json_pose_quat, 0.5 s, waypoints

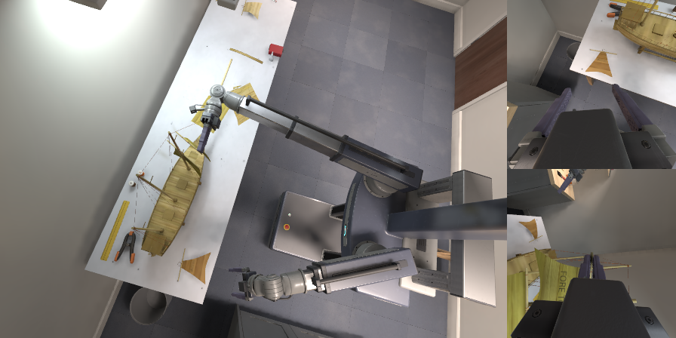R 817 -39 1236, -4 100 -9, 22 9 97, 5. L 545 401 1056, 48 22 -85, 42 -91 0, 80. Camera 616 235 2077, -2 -30 -96, -96 -28 10
{"right": {"position": [0.817, -0.039, 1.236], "rotation": [0.089, -0.070, -0.734, -0.669], "gripper": 0.005}, "left": {"position": [0.545, 0.401, 1.056], "rotation": [0.058, -0.938, -0.209, -0.270], "gripper": 0.080}}

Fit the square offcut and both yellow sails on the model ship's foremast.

{"right": {"position": [0.864, -0.062, 1.236], "rotation": [0.089, -0.072, -0.735, -0.668], "gripper": 0.000}, "left": {"rotation": [0.058, -0.938, -0.209, -0.269]}}
